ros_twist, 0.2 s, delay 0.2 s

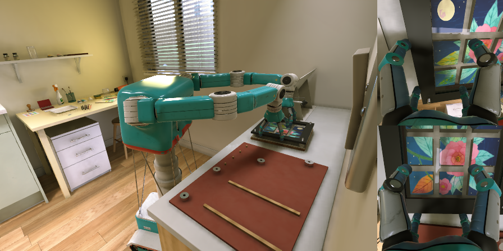R 574 74 61, 10 30 -95, 45 -86 -23, 120, tips 0 -67 123, 66 0 123, 0 67 123, -66 0 123. L 630 228 55, -5 -13 -99, 43 -90 10, 120, tips 0 67 123, 66 0 123, 0 -67 123, -67 0 123. Base. Camera 477 -856 472, -32 87 -38, 95 31 -8

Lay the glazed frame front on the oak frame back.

right_twist: {linear: {x: -0.017, y: -0.044, z: -0.001}, angular: {x: 0.00, y: 0.00, z: 0.00}}
right_gripper: {position: 0.103}
right_thumb: {thumb_x: 0.000, thumb_y: 0.000, thumb_z: 0.000}
right_index: {index_x: 0.000, index_y: 0.000, index_z: 0.000}
right_middle: {middle_x: 0.000, middle_y: 0.007, middle_z: -0.001}
right_ring: {ring_x: -0.011, ring_y: 0.000, ring_z: -0.004}
left_twist: {linear: {x: 0.015, y: 0.044, z: -0.001}, angular: {x: 0.00, y: 0.00, z: 0.00}}
left_gripper: {position: 0.116}
left_thumb: {thumb_x: 0.000, thumb_y: 0.000, thumb_z: 0.000}
left_index: {index_x: 0.011, index_y: 0.000, index_z: 0.001}
left_middle: {middle_x: 0.000, middle_y: -0.008, middle_z: 0.000}
left_ring: {ring_x: 0.000, ring_y: 0.000, ring_z: 0.000}
cmd_vel: {linear: {x: 0.000, y: 0.000}, angular: {z: 0.00}}
